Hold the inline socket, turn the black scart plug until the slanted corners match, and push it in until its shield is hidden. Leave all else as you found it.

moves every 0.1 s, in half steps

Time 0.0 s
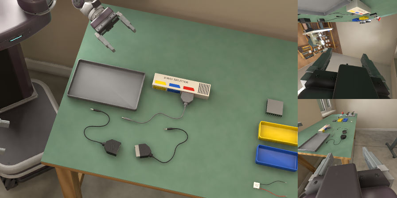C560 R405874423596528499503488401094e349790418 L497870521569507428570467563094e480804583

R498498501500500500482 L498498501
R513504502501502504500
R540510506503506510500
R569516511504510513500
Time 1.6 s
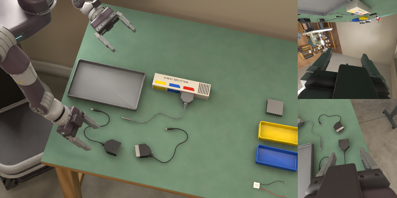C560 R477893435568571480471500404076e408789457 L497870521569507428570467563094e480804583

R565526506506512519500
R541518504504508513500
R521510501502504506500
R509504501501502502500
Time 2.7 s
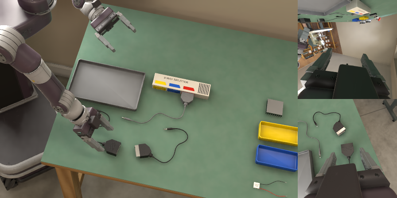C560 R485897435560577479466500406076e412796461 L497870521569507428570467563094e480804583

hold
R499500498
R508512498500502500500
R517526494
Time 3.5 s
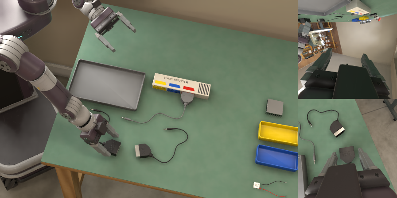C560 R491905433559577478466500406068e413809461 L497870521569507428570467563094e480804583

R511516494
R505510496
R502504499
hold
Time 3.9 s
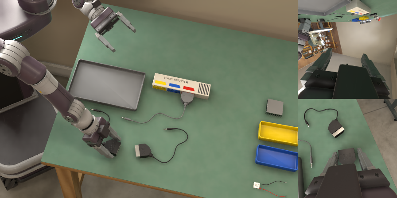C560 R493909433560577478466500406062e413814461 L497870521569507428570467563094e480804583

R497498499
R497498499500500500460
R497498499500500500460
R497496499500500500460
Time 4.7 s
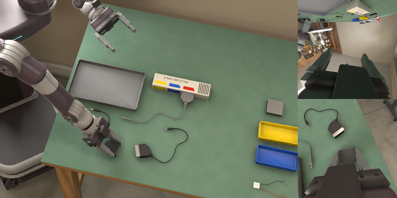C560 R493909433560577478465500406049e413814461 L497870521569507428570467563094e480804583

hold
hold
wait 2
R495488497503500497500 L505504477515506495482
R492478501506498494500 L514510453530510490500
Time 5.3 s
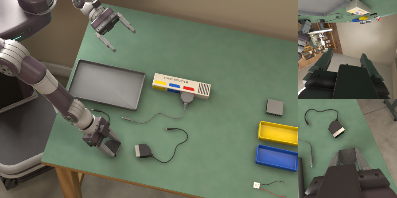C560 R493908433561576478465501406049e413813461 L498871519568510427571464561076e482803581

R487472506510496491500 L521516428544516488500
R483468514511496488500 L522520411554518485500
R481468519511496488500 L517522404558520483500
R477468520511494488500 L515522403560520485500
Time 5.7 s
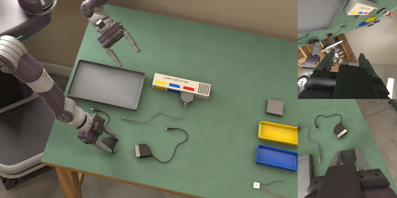C560 R490901435567573485468510406050e413804458 L503876502560530426572438532076e495794552

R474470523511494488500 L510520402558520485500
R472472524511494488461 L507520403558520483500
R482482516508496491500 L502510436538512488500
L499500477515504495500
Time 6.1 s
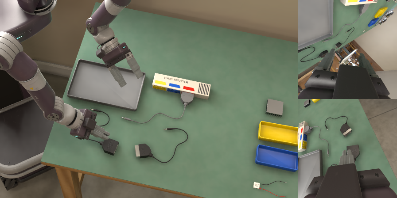C560 R486896439573568493473519406000e411797457 L505880483554551434566425497076e493783518

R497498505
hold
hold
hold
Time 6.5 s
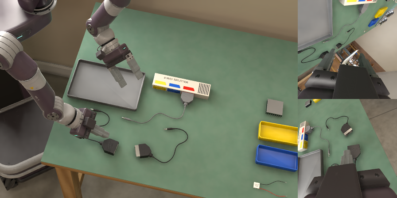C560 R486896439573568493473519406000e411797457 L506880483554552434566425496076e493783517

R497494497495502504540
R494490496490502509540
R494492494486504515540
R493496492485504518536
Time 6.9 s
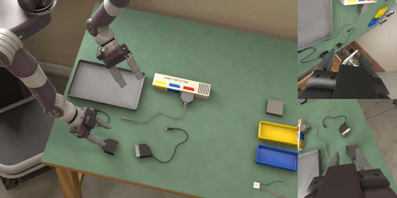C560 R485895438570571489471514405054e412795459 L506880483554552434566425496076e493783517

R491498492487504517500
R492498496490504514500
R495498497494502508500
R497498499497500503500
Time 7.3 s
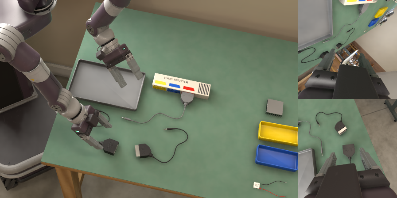C560 R484895437561577480468501405076e412794461 L506880483554552434566425496076e493783517

hold
hold
hold
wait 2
R496496501
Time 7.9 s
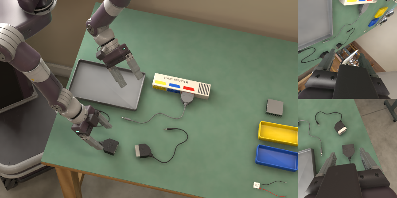C560 R484895437561577480468501405076e412794461 L506880483554552434566425496076e493783517

hold
hold
hold
R508514498498502501500
R515532495
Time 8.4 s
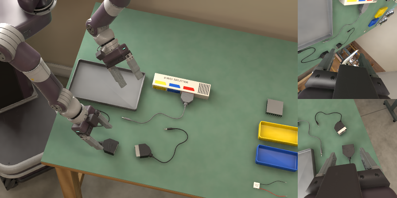C560 R485896436560577479467500405076e413795462 L506880483554552434566425496076e493783517

R518540492500504500500
R520538491500504500492
R517536493
R513530496500502500494
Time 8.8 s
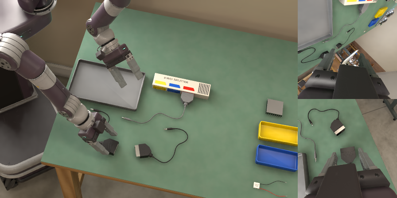C560 R490905435559577478465500406068e414807462 L506880483554552434566425496076e493783517

R508518498
R504510499
hold
R498500501
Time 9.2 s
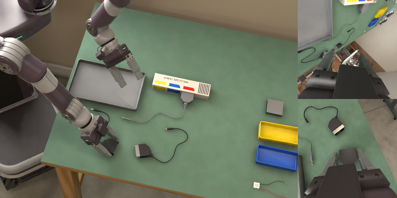C560 R491909434559578477465500406062e414811462 L506880483554552434566425496076e493783517

R498498501499500498460
R498498501499500498460
R498498501500500500490
R497498499500500500490
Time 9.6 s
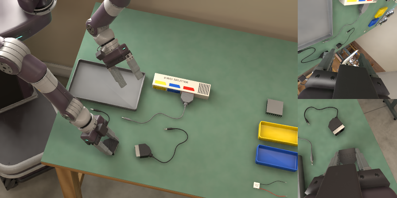C560 R491909434559577477465500407049e414811462 L506880483554552434566425496076e493783517

R497498499500500500490
hold
hold
hold
hold
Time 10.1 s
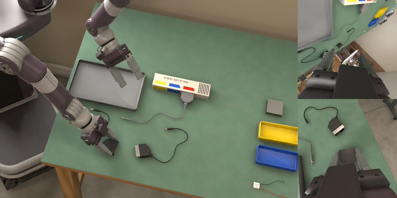C560 R491909434559577477464500407049e414812462 L506880483554552434566425496076e493783517

R492482502503498495500 L499502484513504496500
R488468508507496489500 L501506464529510491500
R480458515513496483500 L499510444541514489500
R470454524517494482500 L499512431548516486500
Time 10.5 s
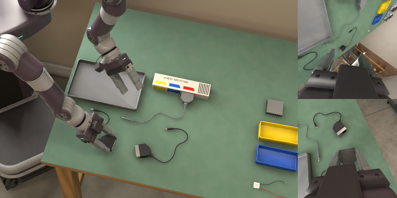C560 R488902436567573484467509406049e413805460 L506882474553563443560425473076e487778505

R465454534517492482500 L499510425552518485500
R460458540517492480500 L500510422554518485500
R459462541519492479500 L500510422554518485500
R459470541519492479500 L500510422554516485500
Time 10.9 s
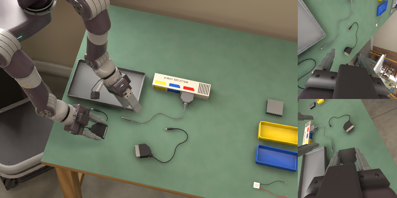C560 R480894444577564497475525406049e410794457 L507885458554575463546436438076e473772485

R459476541519490479500 L501512420554518485500
R461480536517492480500 L503514423554518485500
R469486529513494483500 L506516429554518485500
R479490519510494486500 L510518434553518487500
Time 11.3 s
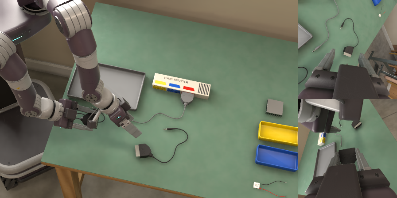C560 R473891450584554506483537409049e408793455 L509889443559579484532459414076e461776472

R487496513508496491500 L513520441552518485500
R492498507504498494500 L516522451552518485500
L514520466544514488500
L512516479533510491500
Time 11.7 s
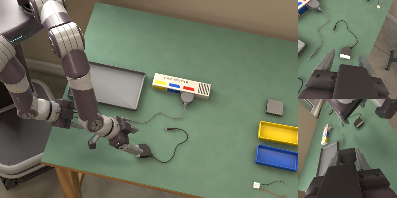C560 R472890452586550510486541410049e407794453 L512894431566575506517494402076e457791463

L510510491519508494500
L506504498509504495500
L503500501503502497500
hold
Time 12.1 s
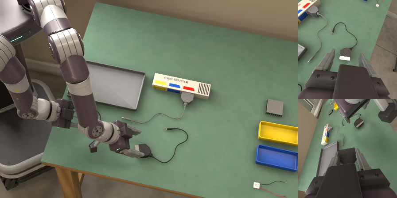C560 R472890452586550510486541410049e407794453 L514896430567573509514500401076e456796462

hold
hold
hold
hold
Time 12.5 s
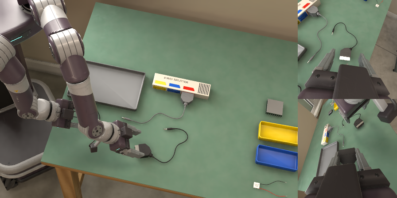C560 R472890452586550510486541410049e407794453 L514896430568573509514500401076e456796462

L497494503
hold
hold
hold
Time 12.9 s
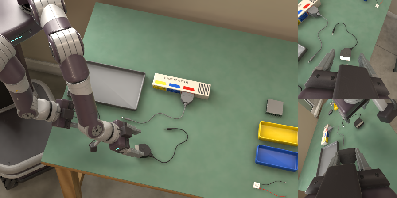C560 R472890452586550510486541410049e407794453 L514895431568573509514500401076e456796462

L506516504
L514534506500498500500
L519546506
L518544505500500500492
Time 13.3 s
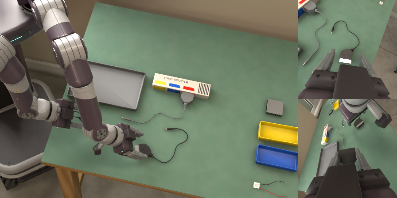C560 R472890452586550510486541410049e407794453 L517903431567573510515500401076e458803462

L516540505500500500500
L512534505499500498494
L507524502499500498500
L503512501
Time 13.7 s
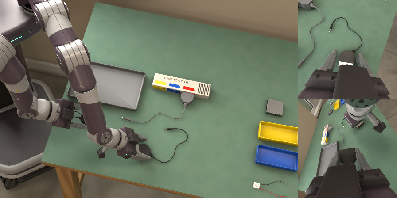C560 R472890452586550510486541410049e407794453 L520910432568573511516500401063e459812463

L501504502
L499500503
hold
L498496501500500500460
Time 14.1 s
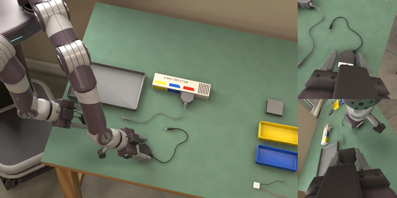C560 R472890452586550510486541410049e407794453 L520910432568573511515500401063e460813463

L498496501500500500460
L498498501500500500460
L496498501500500500490
L496498501500500500490
L499498503500500500490
hold
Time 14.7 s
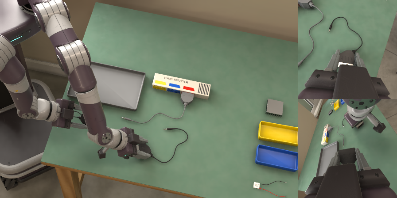C560 R472890452586550510486541410049e407794453 L520910432567573511515500401046e460813463

hold
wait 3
R499496503506502500500 L498490501490502501500
R497496503514502498500 L498482501480506504500
R495498504520504498500 L498474501473508509500
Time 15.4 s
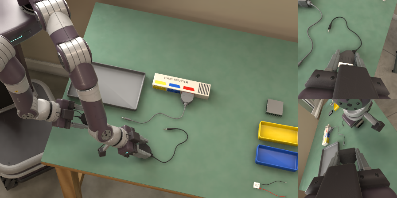C560 R472890452586550511486545412049e407795453 L520909432567574504513493401046e461808464

R494498502524504496500 L496470499468510510500
R493498504527504498500 L496470499466510511500
R491498505528504497500 L496472499464512512500
R490496503526504496500 L495474497464512512500
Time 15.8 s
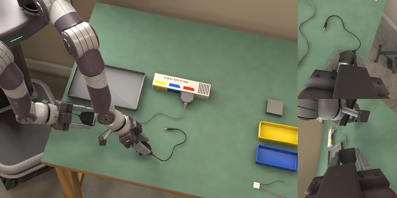C560 R471890453587545518484562423049e406797450 L520903431560577480507470405046e467795469

R490496503526506496500 L495476497466512511500
R491496505527506498500 L496478495466510511500
R491496505527504498500 L496478493464510512500
R492498502526504496500 L494480494464512512500
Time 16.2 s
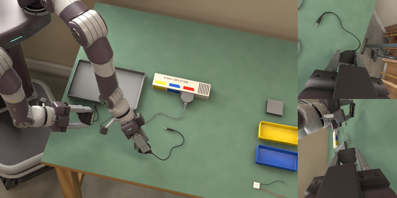C560 R469890453589540523482576437049e404800447 L519899430552574457504447415046e472790475

R494498502526504496500 L494480494463512510500
R496496501527506498500 L494480494461512510500
R497496499527506498500 L492482494461512510500
R503494497526504496500 L490482495461512510500
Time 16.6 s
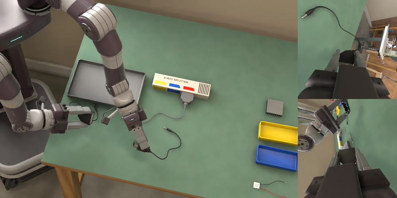C560 R469889453590533527482587455049e404803445 L518895429542563434503427432046e478792481

R509494495526504496500 L491482497463512510500
R514494491528506497500 L489484497463514510500
R518492486527506498500 L487486498463512510500
R527490481526506496500 L487484500461512510500e531542524
